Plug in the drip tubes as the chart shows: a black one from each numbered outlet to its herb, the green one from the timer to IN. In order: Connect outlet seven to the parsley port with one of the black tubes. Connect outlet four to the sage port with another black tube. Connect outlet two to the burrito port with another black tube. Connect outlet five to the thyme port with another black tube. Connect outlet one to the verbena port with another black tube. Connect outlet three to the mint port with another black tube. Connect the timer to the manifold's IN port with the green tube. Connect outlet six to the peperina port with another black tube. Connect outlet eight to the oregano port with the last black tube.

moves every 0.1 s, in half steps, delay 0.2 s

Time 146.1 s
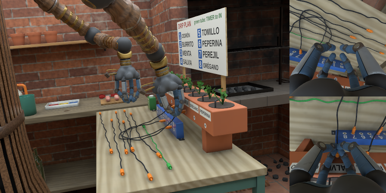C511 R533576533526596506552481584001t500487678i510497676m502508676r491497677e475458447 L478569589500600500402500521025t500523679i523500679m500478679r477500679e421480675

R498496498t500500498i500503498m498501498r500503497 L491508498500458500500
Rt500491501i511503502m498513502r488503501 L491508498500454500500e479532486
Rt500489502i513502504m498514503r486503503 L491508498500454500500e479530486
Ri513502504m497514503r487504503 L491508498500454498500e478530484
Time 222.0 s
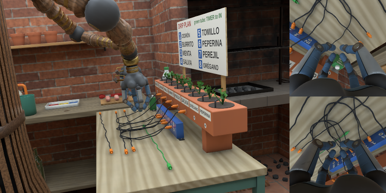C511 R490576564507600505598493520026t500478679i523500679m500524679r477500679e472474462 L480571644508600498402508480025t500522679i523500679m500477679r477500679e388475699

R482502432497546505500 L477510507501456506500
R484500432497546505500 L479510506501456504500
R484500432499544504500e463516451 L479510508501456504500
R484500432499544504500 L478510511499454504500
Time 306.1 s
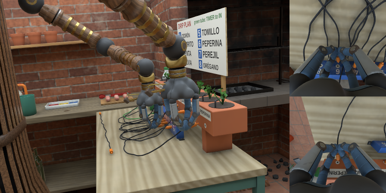C511 R534574476506600501554496584002t500490676i508500676m501511676r490498675e464447417 L506596554505600501415503552003t500512677i509501676m502489677r490502676e445498636

Lt500489494r515498491
R497498505 Li485499491
hold
Lm499517490
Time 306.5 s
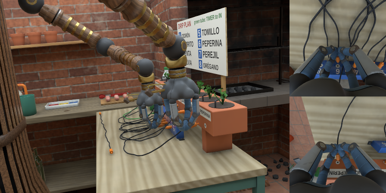C511 R534574477506600501554496584002t500490676i508500676m501511676r490498675e464447417 L506596554505600501415504552003t500512678i509501676m501489677r489502677e445499637

R496496503 Lt500489493
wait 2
R502500502500502500500 L500498502
R507502503500504502500 L505498505500502500500
R511504506498506502500 L511496506500504500500
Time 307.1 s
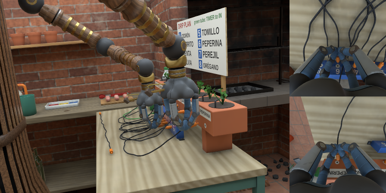C511 R534574477506600501554496584002t500490676i508500676m501511676r490498675e465447417 L506596554505600501415504552003t500512678i509501677m501489677r489502677e445499637

R516506507498508500500 L516496507500506500500
R516506507500506500500t500518488i473500480m499472480r526502481 L514498507
R513506503500504498500t500512492i481500486m499479486r519502487 L512500508500502500500
R509504504500502498500t500508495i486500491m499485491r513502492 L509502506
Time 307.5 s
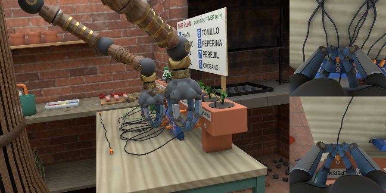C511 R538576478504600501559497581002t500490676i508500676m501511676r490498675e467449420 L510596555505600501416503555003t500512678i509501677m501489677r489502677e446497636

R509502504 L507502505
R507498503500500498500t500509495m499484490 L507502503502502498500
R505494503501498496500t500511493i483500488m499481487r517502489 L507502505501500496500
R505490503502498491500t500514491i479500485m499477485r521502486 L507498505500500492500
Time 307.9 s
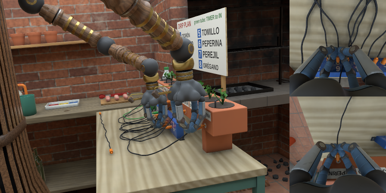C511 R540577478505600501560497580004t500489677i509500676m501512677r489498676e468451422 L512596556505600501417503555003t500512678i509501677m501489677r489502677e447497634

R503486504502500489500t500517489i476500482m499474482r524502483 L507496503502500489500
R505488503502500489500t500520487i472500479m499471478r527502480e502492500 L507496505501500487500t500485491i481499487m498521486r519498487
R511492502502498489500t500522485i469500476m499468475r530502477e500492498 L509496506501500487500t500483489i477499484m498525483r523498484
R513494503500498490500t500524483i467500473m499466472r532502474e498502498 L512496508502500489500t500480487i474498481m498528480r526497481
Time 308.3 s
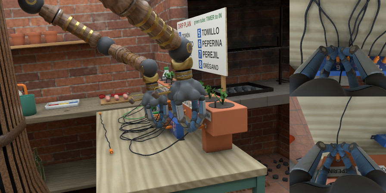C511 R541575478510599502559493581003t500489677i508500676m501511677r490498676e466449420 L513597556510599502417507556003t500512678i509502677m502489677r490503677e446497636

R511496504500498492500r532502474e495508497 L511498506503500493500t500477484i470498477m498531476r530497477
Re500506502 L509498504501500496500t500475482i467498473m498534473r533497474
R507498505501500496500i467501473 Lt500473481i466498472m498535471r534497473
hold
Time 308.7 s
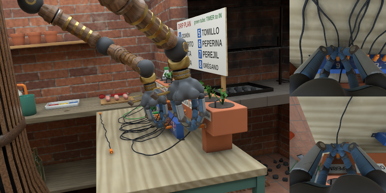C511 R542575478515599502557489581002t500489677i508499676m502511676r491498675e465449419 L514596556516599504418511556002t500512678i509502677m502490677r491503676e446498636

R507496505
L508498507
R511496506 L510498508501500496500
R513496505501500494500 L514498507501500494500
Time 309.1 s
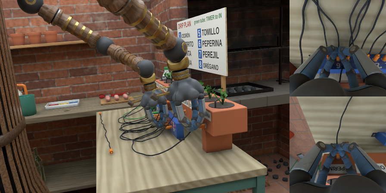C511 R542575478516599503557488581002t500489677i508499676m502511676r491498675e465449418 L515596556516599503418512556002t500512678i509502676m502490677r491503676e446498636

R520496506502498489500m498466473 L518500508502500491500
R520498508501498487500r531502475 L523500512502500489500
R522496506502500489500 L521498510502500489500e504492499
R524496505502500491500 L522498510502498489500e506492499
